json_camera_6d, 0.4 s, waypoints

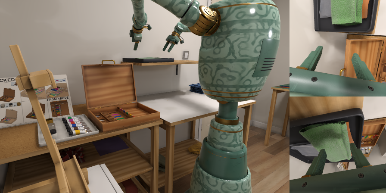R 179 -380 1448, -52 86 3, 51 34 -79, 56. L -73 -364 1238, -21 49 84, 19 87 -46, 70. Base. Camera 397, 0 -97 -23
{"right": {"position": [0.179, -0.380, 1.448], "rotation": [0.686, 0.391, 0.613, 0.513, 0.338, -0.789], "gripper": 0.056}, "left": {"position": [-0.073, -0.364, 1.238], "rotation": [0.958, -0.063, 0.279, 0.192, 0.867, -0.460], "gripper": 0.070}, "base": [0.000, 0.000, 0.000]}

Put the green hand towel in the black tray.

{"right": {"position": [0.175, -0.358, 1.458], "rotation": [0.664, 0.446, 0.600, 0.533, 0.281, -0.798], "gripper": 0.056}, "left": {"position": [-0.073, -0.364, 1.238], "rotation": [0.958, -0.064, 0.279, 0.192, 0.867, -0.460], "gripper": 0.070}, "base": [0.000, 0.000, 0.000]}
